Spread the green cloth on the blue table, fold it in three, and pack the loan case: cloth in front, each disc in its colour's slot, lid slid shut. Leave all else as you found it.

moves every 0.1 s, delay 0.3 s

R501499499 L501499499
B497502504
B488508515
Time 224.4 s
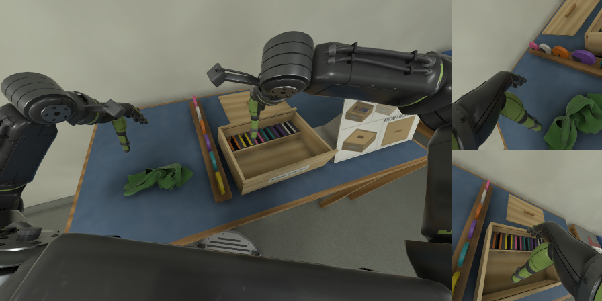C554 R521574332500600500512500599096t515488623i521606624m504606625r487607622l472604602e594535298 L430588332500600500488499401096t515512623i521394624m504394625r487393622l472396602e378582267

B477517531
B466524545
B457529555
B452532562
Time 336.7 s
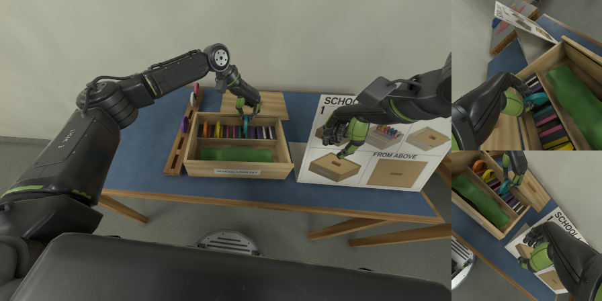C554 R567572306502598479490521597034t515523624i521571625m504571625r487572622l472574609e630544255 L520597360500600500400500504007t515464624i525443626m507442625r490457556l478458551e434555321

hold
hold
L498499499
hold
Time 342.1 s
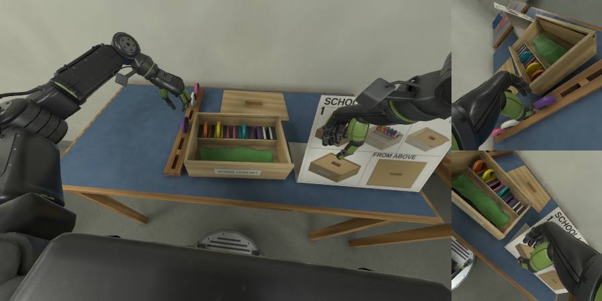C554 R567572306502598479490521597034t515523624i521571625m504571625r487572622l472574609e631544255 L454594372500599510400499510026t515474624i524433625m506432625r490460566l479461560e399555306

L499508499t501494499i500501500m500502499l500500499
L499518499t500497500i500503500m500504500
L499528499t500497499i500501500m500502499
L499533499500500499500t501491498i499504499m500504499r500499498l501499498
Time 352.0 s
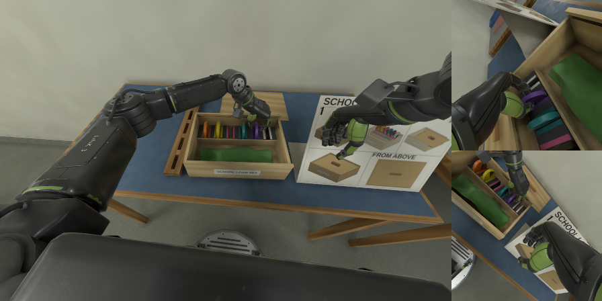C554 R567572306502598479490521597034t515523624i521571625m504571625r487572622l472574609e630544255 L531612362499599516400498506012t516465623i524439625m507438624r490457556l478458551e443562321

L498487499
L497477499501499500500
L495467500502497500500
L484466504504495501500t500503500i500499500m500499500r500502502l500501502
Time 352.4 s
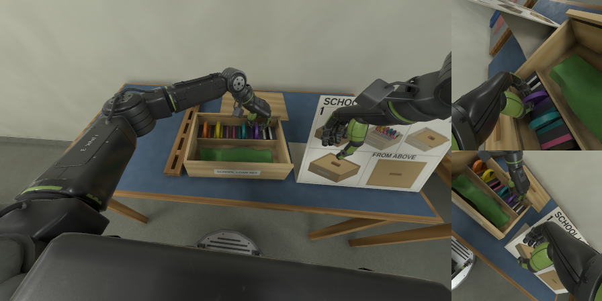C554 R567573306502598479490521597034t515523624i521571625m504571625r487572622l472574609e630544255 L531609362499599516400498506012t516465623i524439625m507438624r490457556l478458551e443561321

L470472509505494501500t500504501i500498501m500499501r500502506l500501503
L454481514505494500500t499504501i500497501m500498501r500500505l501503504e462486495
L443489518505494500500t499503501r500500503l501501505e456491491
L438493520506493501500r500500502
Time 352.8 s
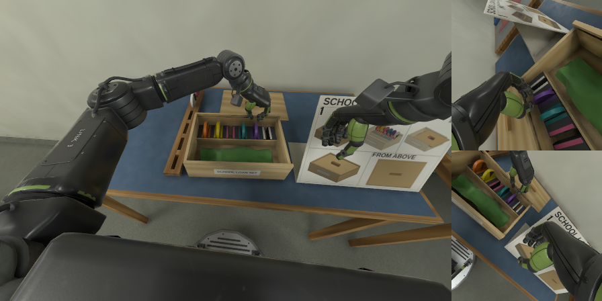C554 R567573306502598479490521597034t515523624i521571625m504571625r487572622l472574609e630544255 L525596365497598521400497499014t516467623i524438625m507437624r490459558l478459553e436554321

L438494520506493501500m499500500r500500502l500500503
L438494520505493501500t500501500r500500502
L438495521505494501500t500501500i500499500m500499500r500500502l500500502
L439496521506494501500r500500502e468499483
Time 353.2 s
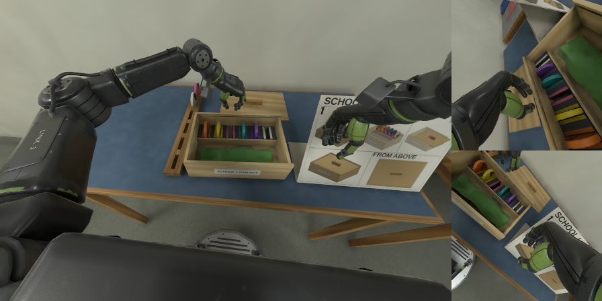C554 R567572306502598479490521597034t515523624i521571625m504571625r487572622l472574609e630544255 L496592375493595530401497488019t515470624i524436626m506436625r490459563l479461558e417551316

L439498521505494501500t500502500i500498500
L441500520505494500500m500499500r500501501
L441503519505494500500m500499500r500501501
L442504519504495501500i500499500
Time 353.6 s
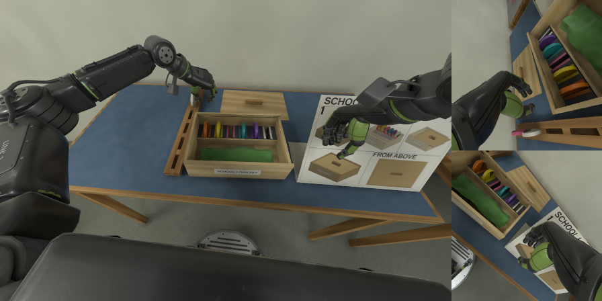C554 R567572306502598479490521597034t515523624i521571625m504571625r487572622l472574609e630544255 L469590385489593536402497479021t515472624i524435626m507435625r490459565l479461560e403551309

L443505520504495501500t500501500i500499500m500498500e487502489
L443505520505495501500m500499500e489500491
L442505520505495500500i500499500m500499500
L444505519504495500500t500501500
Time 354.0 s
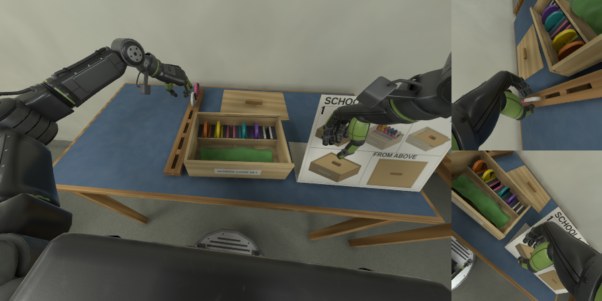C554 R567572306502598479490521597034t515523624i521571625m504571625r487572622l472574609e631544255 L444593394486590541404498471024t515473624i524434626m507433625r490460566l479461560e395554303

L449503517504495501500
L461502513503496501500
L474501509502497500500
L488500504
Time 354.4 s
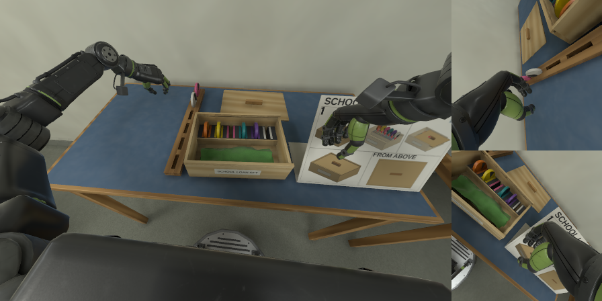C554 R567572306502598479491521597034t515523624i521571625m504571625r487572622l472574609e631544255 L420595402482587545407499464025t515473624i524433626m507433625r490460566l479461560e392556300

L497499500501500501500
hold
hold
hold
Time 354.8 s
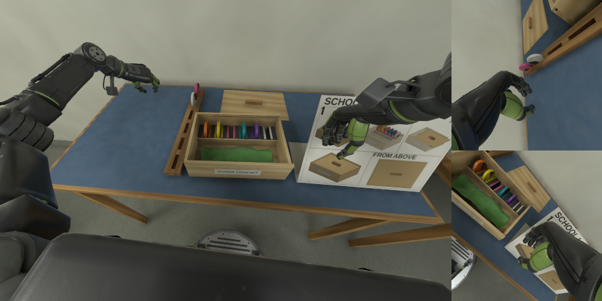C554 R567572306502598479490521597034t515523624i521571625m504571625r487572622l472574609e631544255 L415596404481587546407500463026t515474624i524433626m507433625r490460566l479461560e393557301

hold
hold
L502498499
hold
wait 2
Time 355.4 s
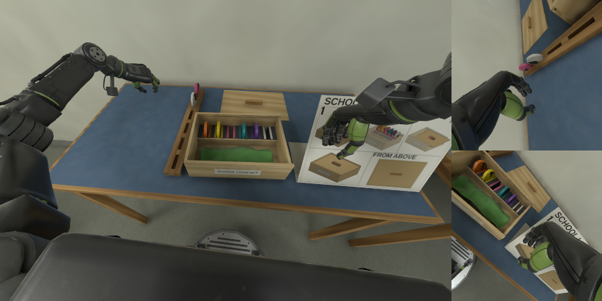C554 R567572306502598479490521597034t515523624i521571625m504571625r487572622l472574609e631544255 L416596404481587546407500463026t515474624i524433626m507433625r490460566l479461560e393557301

B500502497
B500508488
B499518473
B499529458
B500537446
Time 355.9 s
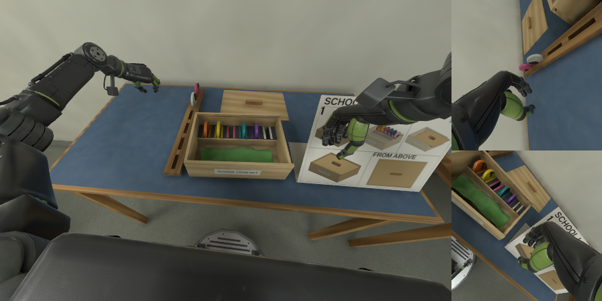C554 R567572306502598479490521597034t515523624i521571625m504571625r487572622l472574609e630544255 L415595404481587546407499463026t515474624i524433626m507433625r490460566l479461560e392557301

B500543437
B500547431
B500549428
B501548430
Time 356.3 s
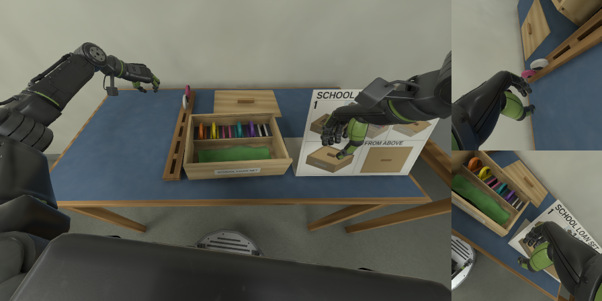C554 R567572306502598479490521597034t515523624i521571625m504571625r487572622l472574609e630544255 L415595404481587546407500463026t515474624i524433626m507433625r490460566l479461560e392557301

B501545434
B500540441
B500532452
B500524465
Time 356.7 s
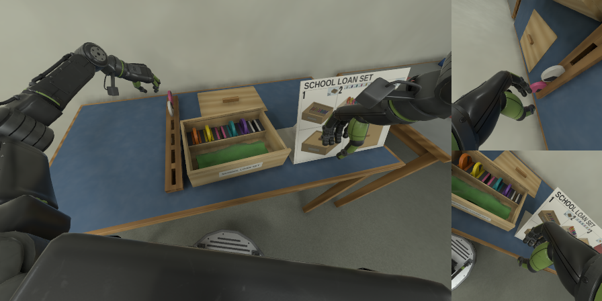C554 R567572306502598479491521597034t515523624i521571625m504571625r487572622l472574609e631544255 L416595404481587546407500463026t515474624i524433626m507433625r490460566l479461560e393557301

B499514479
hold
hold
hold
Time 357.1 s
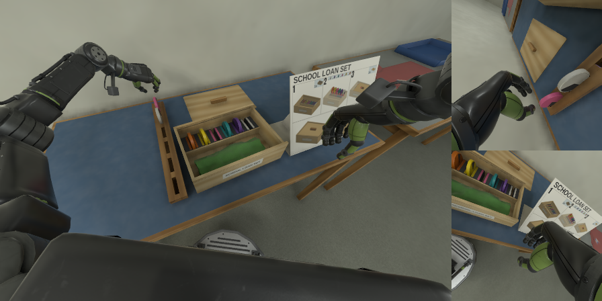C554 R567572306503598479491521597034t515523624i521571625m504571625r487572622l472574609e632544253 L416596404481587546407500463026t515474624i524433626m507433625r490460566l479461560e394557301

hold
hold
hold
L500499499
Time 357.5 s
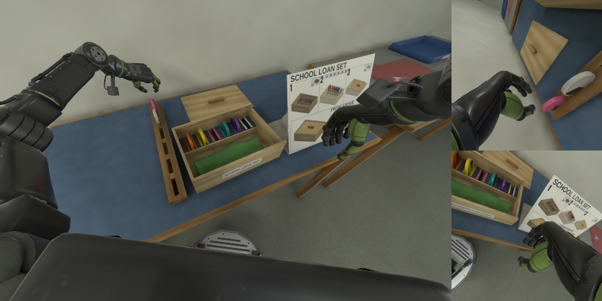C554 R567572306502598479490521597034t515523624i521571625m504571625r487572622l472574609e630544255 L416595404481587546407499463026t515474624i524433626m507433625r490460566l479461560e392557301

hold
hold
L497504497500499500500t500499500i500501500m500501500
L493511495m499500500
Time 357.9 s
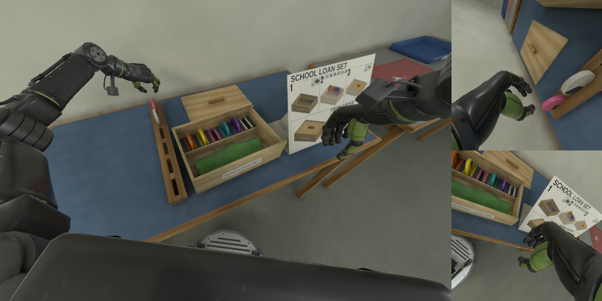C554 R567572306502598479490521597034t515523624i521571625m504571625r487572622l472574609e631544255 L416596404481587546407500463026t515474624i524433626m507433625r490460566l479461560e393557301

L491518495500498500500t501493499i499504499m500503499r500500499l500500499
L492523495t500497500i500503500m500503500r500500501l500501500
L496525496t501495498i500503499m500502499r500500499l500500499
L499522498t500501500i500501500m500501500r500500501l501500500
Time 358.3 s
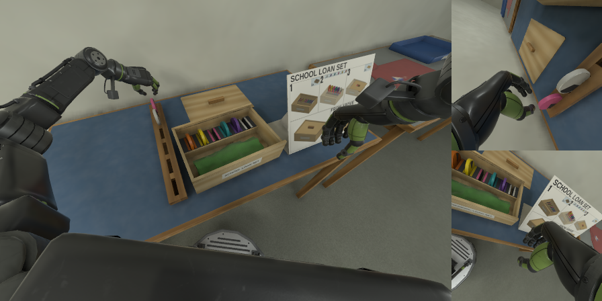C554 R567572306502598479490521597034t515523624i521571625m504571625r487572622l472574609e631544255 L413602402480587546408499461020t515470624i524435625m506435625r490460565l478461559e391559299

L501517500
L501511499i500499500m500500501
L500505499t500501501i500499500
hold
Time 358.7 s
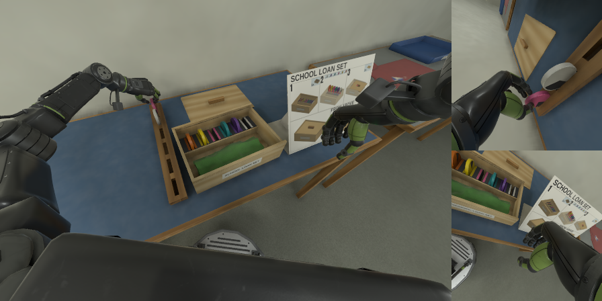C554 R567572306502598479491521597034t515523624i521571625m504571625r487572622l472574609e631544255 L412610402480587546408499461018t515469624i524437625m506436625r490460566l479461559e392563298

hold
Lt500495500i500504500m500505500
Lt500494500
Li500504500m500505500
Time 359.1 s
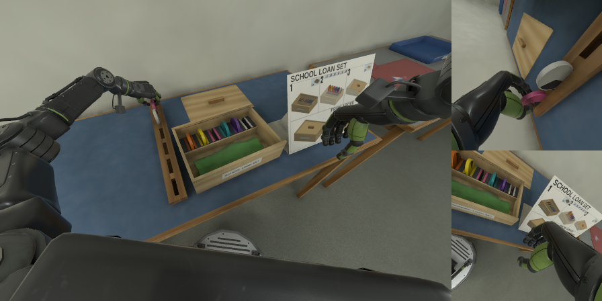C554 R567572306502598479490521597034t515523624i521571625m504571625r487572622l472574609e631544255 L412612402480587546408499461019t515470625i524436625m506436625r490460566l479461559e392564298

Lt500495500i500504500m500505500
Lt500500499i500504500m500501500
Lt500498499i499500500m500501499
Lt501490497i499502499m500504498r500500499l500500499
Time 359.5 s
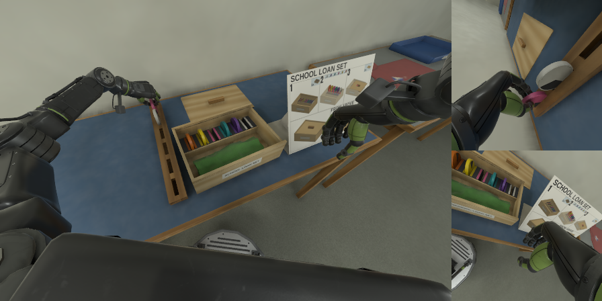C554 R567572306502598479490521597034t515523624i521571625m504571625r487572622l472574609e631544255 L412612402480587546408499461009t515466625i524441625m506441626r490460566l479461559e392564299

Lt502482495i499505498m499507497r500500497l500500497
Lt502479492i499509496m499510495
Li499510496r500500497
Lm500511495r500500497l501500498
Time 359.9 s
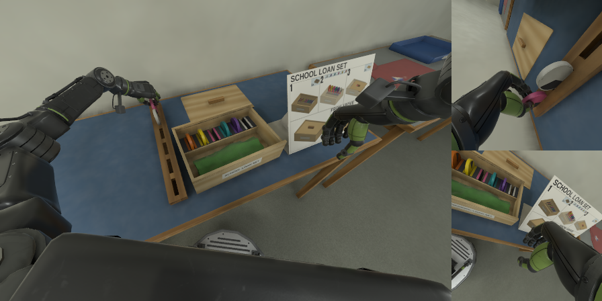C554 R567572306502598479490521597034t515523624i521571625m504571625r487572622l472574609e631544255 L412612402480587546408499461008t515464624i523441625m506441625r490460565l479461558e392564298

Lt501481493l501499498
Lr500500497l500499498
L500498499r500500497l500500498
L500494499
L501487498r500499497l500499498
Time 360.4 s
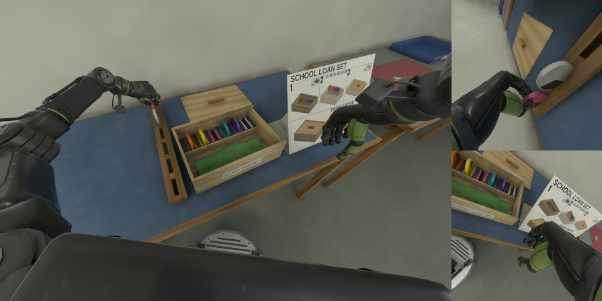C554 R567572306502598479490521597034t515523624i521571625m504571625r487572622l472574609e631544255 L412612402480587546408499461007t516463624i524441625m507442625r491460560l479460554e392564298

L502477498
L503467497499499499500
L506457495498499499500r499499499l500499499e498480502
L510451493497500498500e499477502
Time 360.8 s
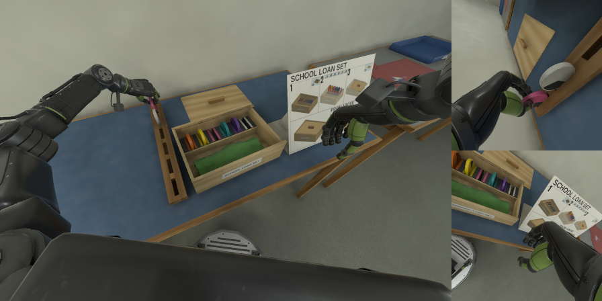C554 R567572306502598479490521597034t515523624i521571625m504571625r487572622l472574609e631544255 L412607402480587546408500461007t516463624i524441625m507442625r491459557l479459552e391562298

L517455489496500498500
L526465484496499498500r500498499
L537479477496499498500
L546490472495499497500
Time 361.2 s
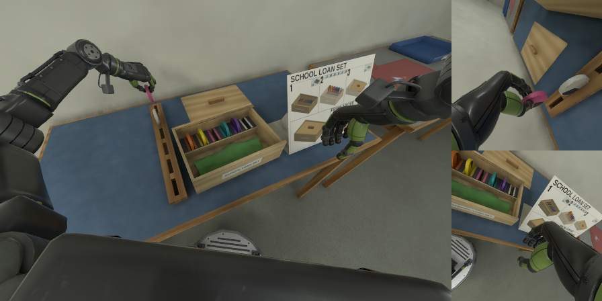C554 R567572306502598479490521597034t515523624i521571625m504571625r487572622l472574609e631544255 L417589399482589542408500460007t516463624i524441625m507442625r490459557l478458551e390554298

L552497469495499497500e496495497
L554500468495499498500
L554501467495500497500
L554501467495500497500
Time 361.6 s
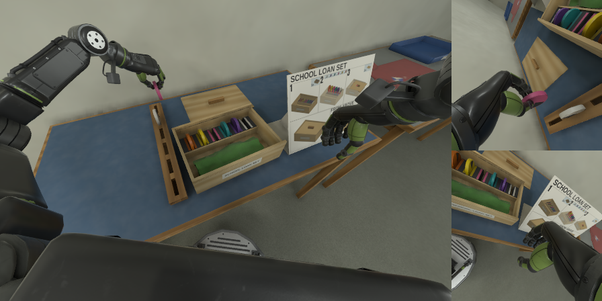C554 R567572306502598479491521597034t515523624i521571625m504571625r487572622l472574609e631544255 L439583386485592535409501458007t516463624i524441625m507442625r490457556l478458551e388551296

L553501467495499497500
L554500468495499497500
L554500468495499497500e515495514
L553501468495499497500e518494516
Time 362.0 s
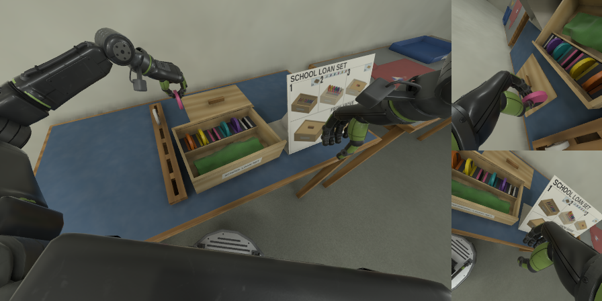C554 R567572306502598479490521597034t515523624i521571625m504571625r487572622l472574609e631544255 L460584374488595529410502457007t516463624i524441625m507442625r490457556l478458551e390550299

L547505471495499498500
L539511476496500498500
L526520484497500498500
L513526491
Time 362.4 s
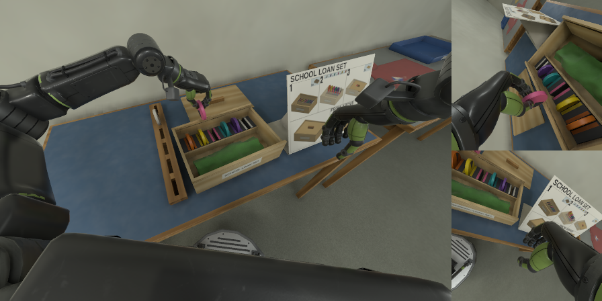C554 R567572306502598479490521597034t515523624i521571625m504571625r487572622l472574609e630544255 L482586361491597522410502456007t516463624i524441625m507442625r490457556l478458551e398549306

L504523496
L501515498
L499508499
hold
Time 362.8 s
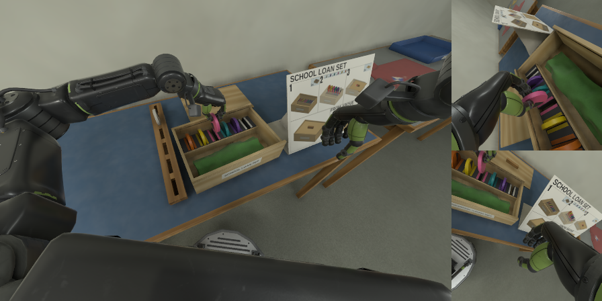C554 R567572306502598479490521597034t515523624i521571625m504571625r487572622l472574609e630544255 L490595356493598520410502456007t516463624i524441625m507442625r490457556l478458551e401554308

hold
hold
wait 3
L498499499
hold
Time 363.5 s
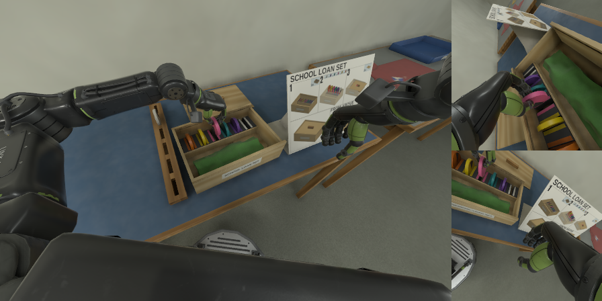C554 R567572306502598479490521597034t515523624i521571625m504571625r487572622l472574609e630544255 L490598356493598520410502456007t516463624i524441625m507442625r490457556l478458551e401555308

hold
L500499499
hold
L499502501500500501500
L498506502500501502500t502481493
L497512503500502503500
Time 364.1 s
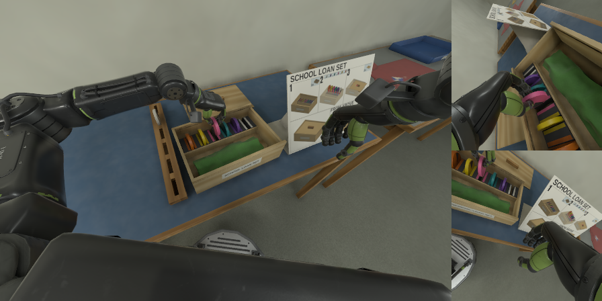C554 R567572306502598479490521597034t515523624i521571625m504571625r487572622l472574609e630544255 L490598356493598520410502456007t516463624i524441625m507442625r490457556l478458551e401555308

L496517504500502504500
L496521504e502505501
L497522503
L498517502
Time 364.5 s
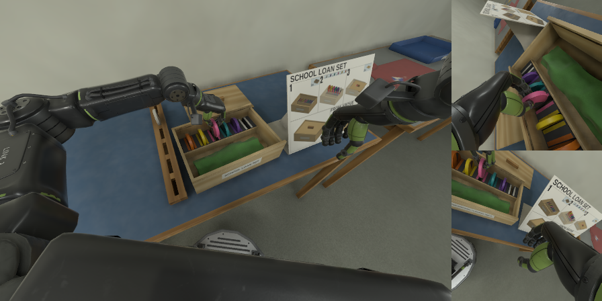C554 R567572306502598479490521597034t515523624i521571625m504571625r487572622l472574609e630544255 L489603358489597520409498458007t516463624i524441625m507442625r490457556l478458551e402556308

L499512501
L499505500
hold
hold
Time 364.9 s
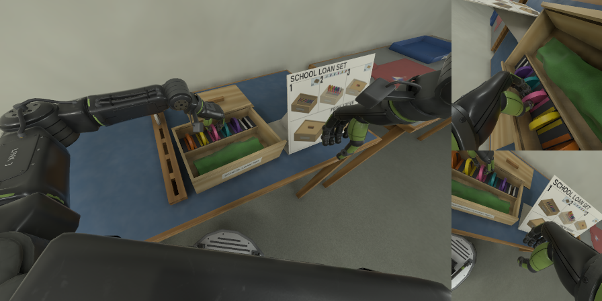C554 R567572306502598479490521597034t515523624i521571625m504571625r487572622l472574609e630544255 L488611359488597520409497458007t516463624i524441625m507442625r490457556l478458551e402559308

hold
Lt501490497i499505499m499506498
Lt501500500i500500501m500501500
Lt500502500i500498500m500498500
Lt500504500i500496500m500496500
Lt499505499i500494499m500494499r500501502l500501501
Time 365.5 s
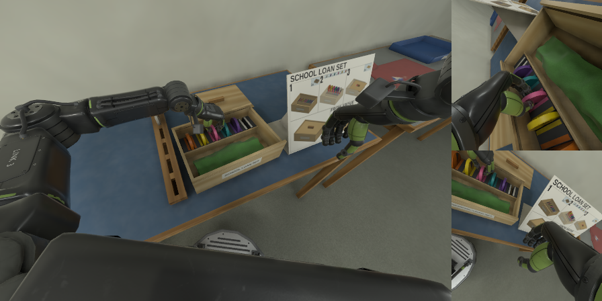C554 R567572306502598479490521597034t515523624i521571625m504571625r487572622l472574609e630544255 L488611359488597520409497458007t516464624i524441625m507441626r490457556l478458551e402559308

L500499500t499505500i500495500r500503503l500500503
Li500499500m499498500r500502506l500501504
Lr500501504
Ll501502505
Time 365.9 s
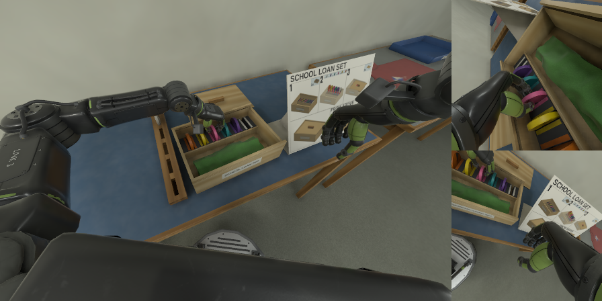C554 R567572306502598479490521597034t515523624i521571625m504571625r487572622l472574609e630544255 L488612359488597520409497458019t515469624i524435625m507436625r490458558l478459552e402559308

Lr500500502l501502503
Lr500500502l501501503
Lr500500502
L499496499r500500502
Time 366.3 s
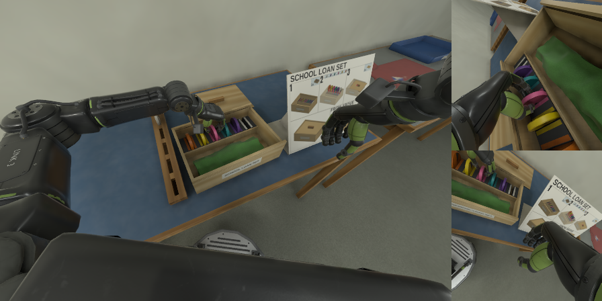C554 R567572306502598479490521597034t515523624i521571625m504571625r487572622l472574609e630544255 L488611359488597520409497458020t515471624i524436625m506436625r490460563l479461558e402559308

L499491499r500500502l500500501
L499483499r500500502
L499473499
L493467501
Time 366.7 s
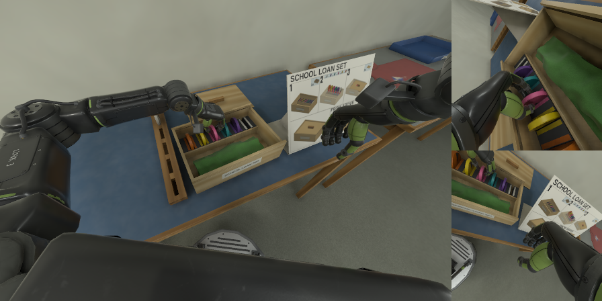C554 R567572306502598479490521597034t515523624i521571625m504571625r487572622l472574609e630544255 L488610359488597520409497458020t515471624i524436625m506436625r490460565l479461559e402559308

L482467505501500500500
L468474510502501501500
L456482514502501501500e478492483
L448489516502500500500i500499500e475494479
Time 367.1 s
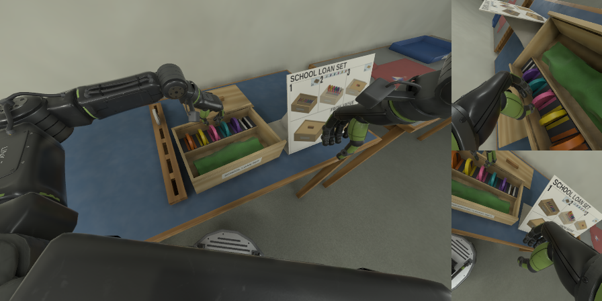C554 R567572306502598479490521597034t515523624i521571625m504571625r487572622l472574609e630544255 L484597360488597520409498458020t515471624i524436625m506436625r490460566l479461560e400554307

L444491518502500500500
L444494518502501500500t500501500i500498500m500499500
L445497518502501500500
L446501518t500502500i500498500m500498500
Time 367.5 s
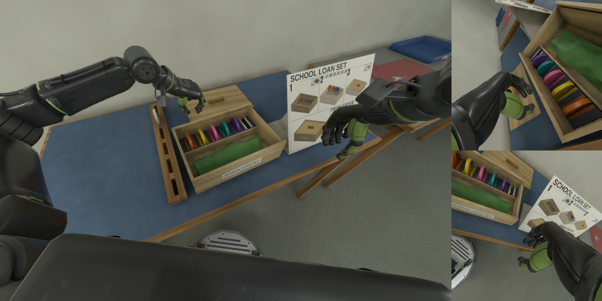C554 R567572306502598479490521597034t515523624i521571625m504571625r487572622l472574609e631544255 L463591368488596524409498459021t515471624i524435625m506436625r490460566l479461560e390551299

L447504517502500500500
L449505517m500498500
L451505516502501501500e496501495
L459504513e498500497
